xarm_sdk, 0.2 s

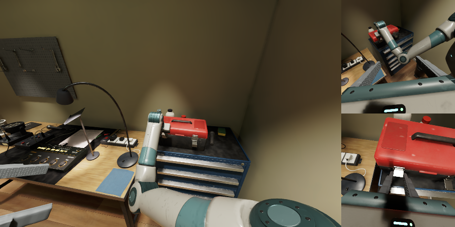R 724 -419 1028, 41 -43 -80, -73 -68 0, 34. L 427 81 1258, 14 -83 -54, -98 -19 3, 128. Camera 131 -53 1505, 74 -53 -40, -58 -81 0
right.set_servo_cartesian([724.0, -419.2, 1027.9, -179.8, -36.5, -47.2])
right.set_gripper_position(225)
left.set_servo_cartesian([426.6, 81.1, 1257.6, 177.3, -57.3, -76.9])
left.set_gripper_position(850)

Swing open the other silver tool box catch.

right.set_servo_cartesian([712.7, -406.6, 1008.6, -180.0, -35.6, -47.2])
right.set_gripper_position(199)
left.set_servo_cartesian([426.4, 81.4, 1257.5, 177.4, -57.2, -77.0])
